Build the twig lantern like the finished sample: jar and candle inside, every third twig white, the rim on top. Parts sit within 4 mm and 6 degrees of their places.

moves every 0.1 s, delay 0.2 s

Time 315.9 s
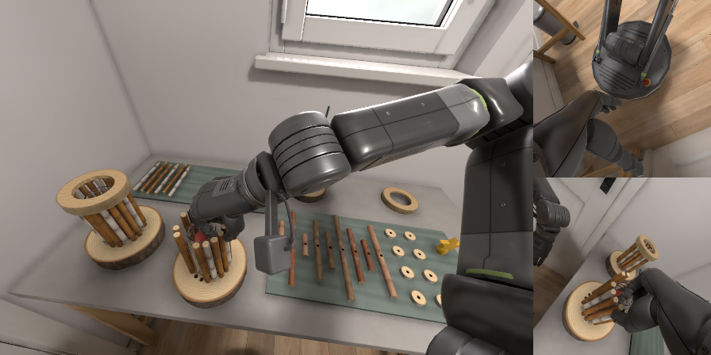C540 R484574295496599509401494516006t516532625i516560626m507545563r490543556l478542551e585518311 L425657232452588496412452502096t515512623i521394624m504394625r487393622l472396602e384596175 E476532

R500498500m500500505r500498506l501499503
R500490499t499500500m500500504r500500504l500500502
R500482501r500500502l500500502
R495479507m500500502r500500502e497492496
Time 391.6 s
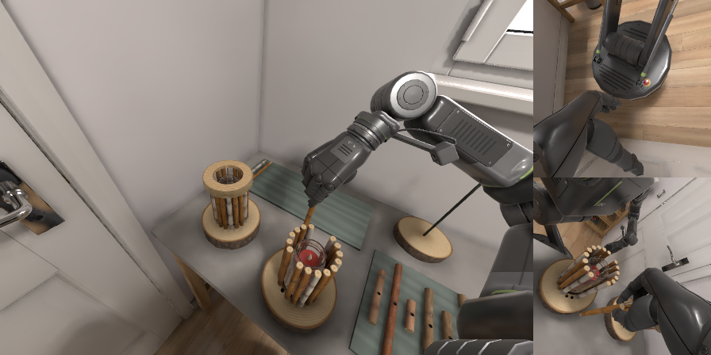C540 R530569310483598511428495431001t516535624i516557626m507545563r490542556l478542551e617550294 L425657232452588496412452502096t515512623i521394624m504394625r487393622l472396602e384596175 E476532

R501501490500488500500
hold
R500499500
hold
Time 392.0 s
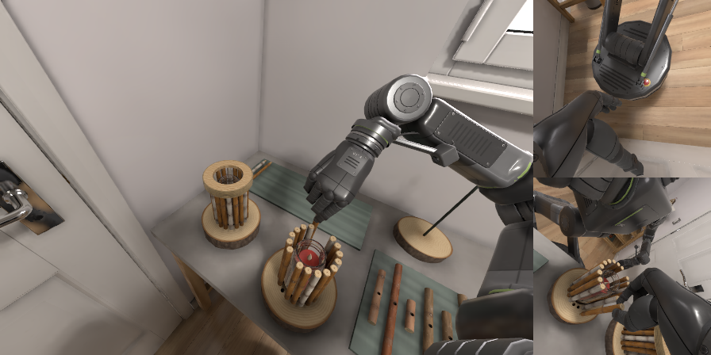C540 R530570305481598508441495419001t516535624i516557626m507545563r490542556l478542551e616550296 L425657232452588496412452502096t515512623i521394624m504394625r487393622l472396602e384596175 E476532

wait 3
R499500500
hold
R499500500
hold
hold
R502501495500500498500
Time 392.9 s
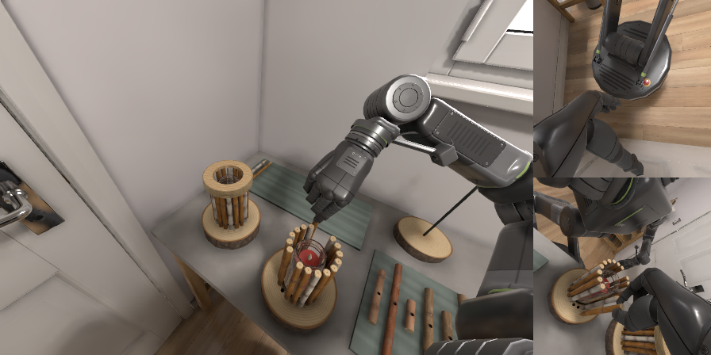C540 R530570306481598508441495419001t516535624i516557626m507545563r490542556l478542551e616550296 L425657232452588496412452502096t515512623i521394624m504394625r487393622l472396602e384596175 E476532

R503502489500500496500
R500501486
R497500487
R497500491
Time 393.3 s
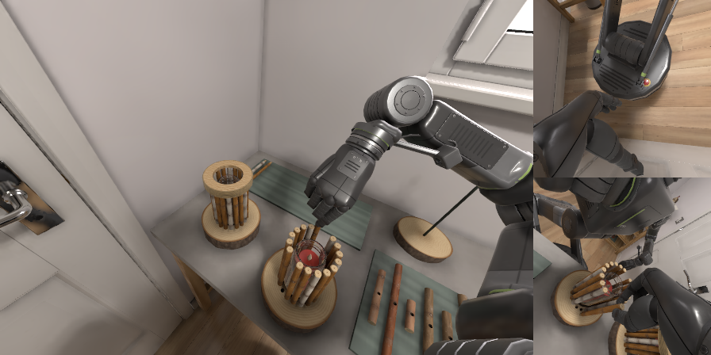C540 R531571302484598508441497419001t516535624i516557626m507545563r490542556l478542551e616550295 L425657232452588496412452502096t515512623i521394624m504394625r487393622l472396602e384596175 E476532

hold
hold
hold
R499500501e500496500
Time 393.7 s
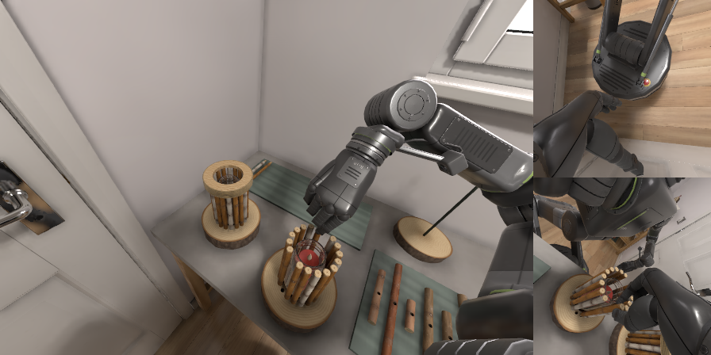C540 R530571300484598508441497419001t516535624i516557626m507545563r490542556l478542551e617550295 L425657232452588496412452502096t515512623i521394624m504394625r487393622l472396602e384596175 E476532

R498500501
hold
R499501500
R500502500
R500502500
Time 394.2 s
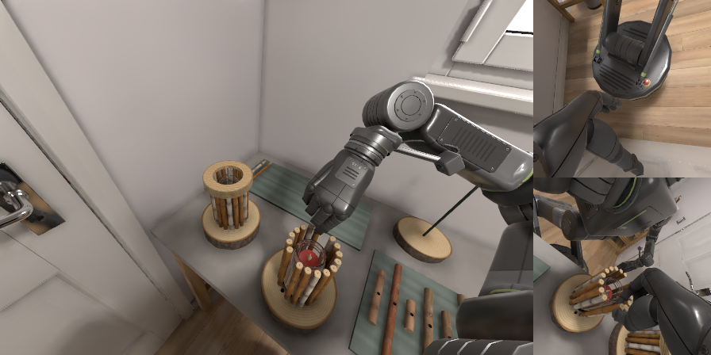C540 R530571300484598508441497419001t516535624i516557626m507545563r490542556l478542551e617549295 L425657232452588496412452502096t515512623i521394624m504394625r487393622l472396602e384596175 E476532

R500503500
R500503500
R500502500
hold
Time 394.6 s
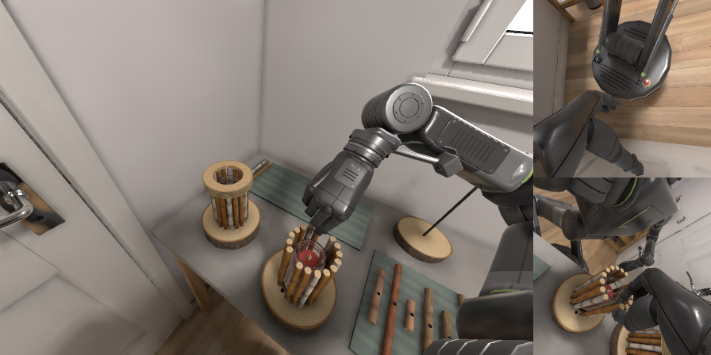C540 R530573300484598508441497419001t516535624i516557626m507545563r490542556l478542551e617550295 L425657232452588496412452502096t515512623i521394624m504394625r487393622l472396602e384596175 E476532

hold
hold
R499501500
R499503500
R500503500
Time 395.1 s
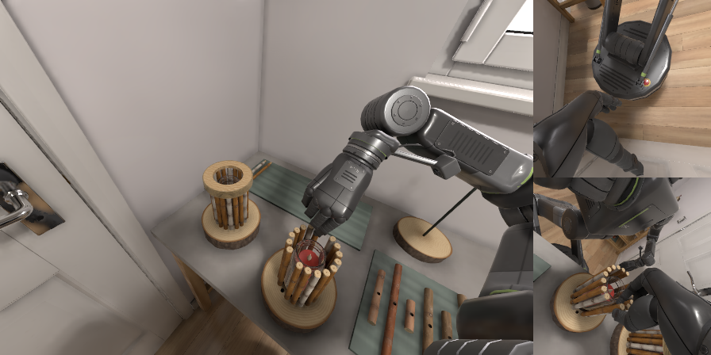C540 R530573300484598508441497419001t516535624i516557626m507545563r490542556l478542551e617550295 L425657232452588496412452502096t515512623i521394624m504394625r487393622l472396602e384596175 E476532

R500502500t501509497i501492497r500501500
Rt500503499i500497499
Rt500499500i500501500r500499500
Rt500498500i500501500r500499500
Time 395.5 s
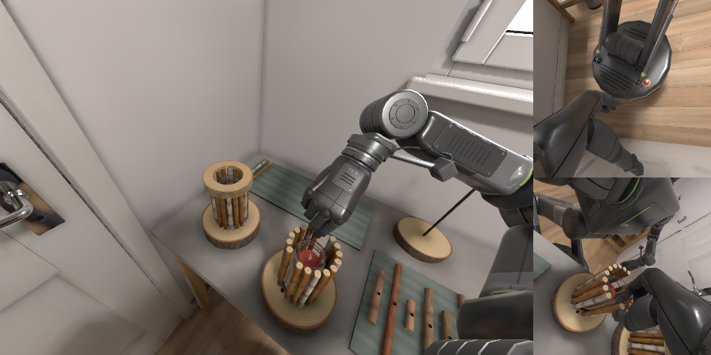C540 R530574301484598508441497419001t516535624i516557626m507545563r490542556l478542551e617550295 L425657232452588496412452502096t515512623i521394624m504394625r487393622l472396602e384596175 E476532

Rt500498500i500502500
Rt500498500i500502500
Rt500498500i500503500
Rt500499500m500500502r500499502l500499501
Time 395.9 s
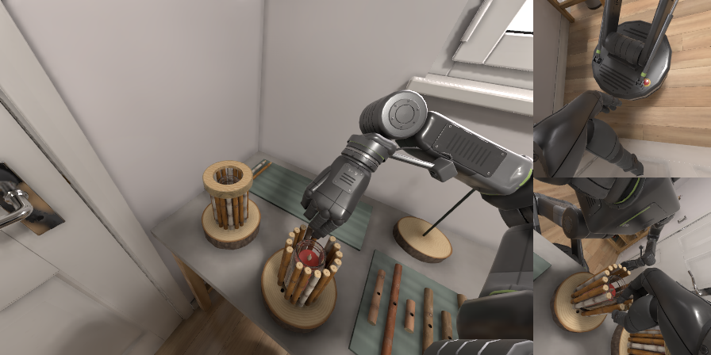C540 R530574301484598508441497419005t515532624i516559626m507545563r490541556l478542551e617550295 L425657232452588496412452502096t515512623i521394624m504394625r487393622l472396602e384596175 E476532

Rm500497504r500499506l501497503
Rm500499505l501498505
R500498500i499500500m499499508l500499503
R500490500r500500502l500500502
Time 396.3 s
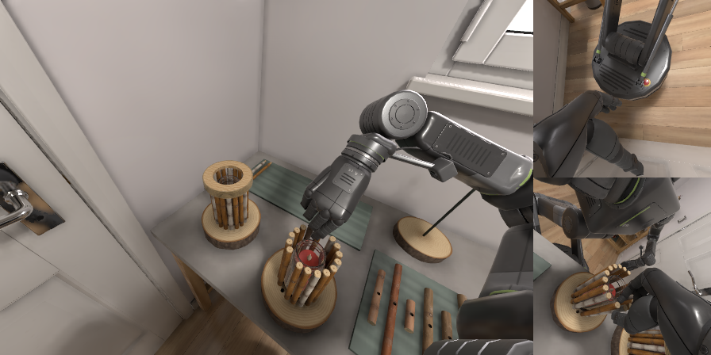C540 R530574301484598508441497419006t515531624i516562626m507543566r490540561l479539554e617550295 L425657232452588496412452502096t515512623i521394624m504394625r487393622l472396602e384596175 E476532

R499482501r500500502l500500502
R497480506499503500500m500500502r500500502
R494483513497508499500m500500502r500500502
R489490524495513499500m500500502r500500502l501500502
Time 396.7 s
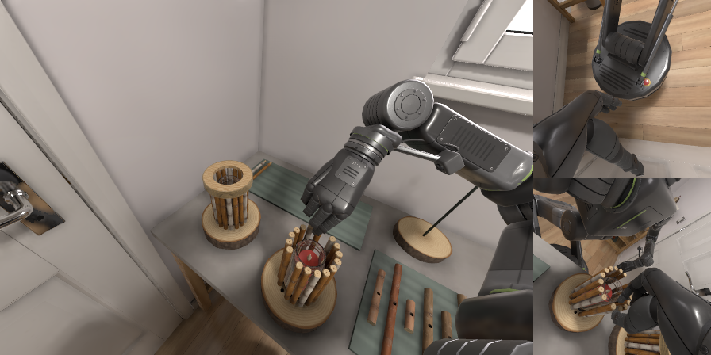C540 R530570301484598508441497419006t515531624i515562626m506543572r490540563l478539556e616549296 L425657232452588496412452502096t515512623i521394624m504394625r487393622l472396602e384596175 E476532

R485497533494516498500r500500502
R483502539493518498500
R482503540493518498500l500500501e487498514
R482505541494519499500l500500501e485497514
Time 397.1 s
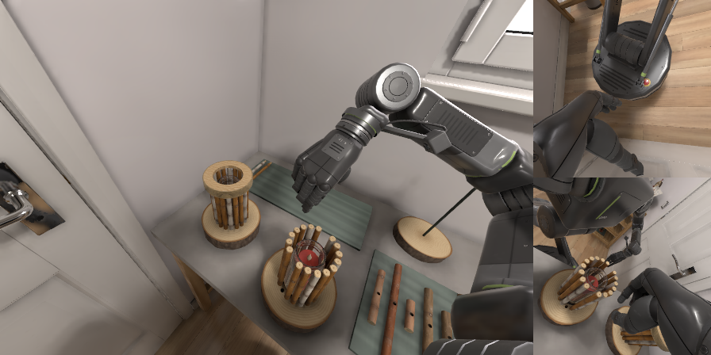C540 R524567313488599503425493434006t515531624i515562626m506543574r490540566l479539559e611548302 L425657232452588496412452502096t515512623i521394624m504394625r487393622l472396602e384596175 E476532

R483508540494518498500e486498513
R483513539494518498500e485499513
R484516538494519498500
R484518537494519499500
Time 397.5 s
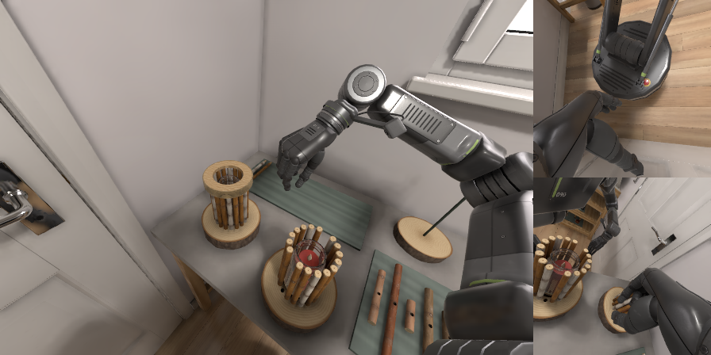C540 R517571329490599496411489456006t515531624i515562626m506543574r490540566l479539559e605547307 L425657232452588496412452502096t515512623i521394624m504394625r487393622l472396602e384596175 E476532

R485519536494518499500
R485520535494518498500
R485521536494519498500
R485521535494519498500
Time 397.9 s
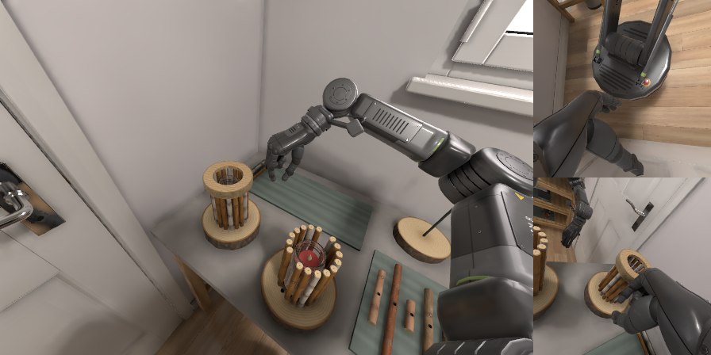C540 R511578343491599489402489481006t515531624i515562626m506543574r490540566l479539559e599549312 L425658232452588496412452502096t515512623i521394624m504394625r487393622l472396602e384596175 E476532

R485521535494518499500e483502511
R485520535494518499500
R485520535494518498500
R485520535494518498500
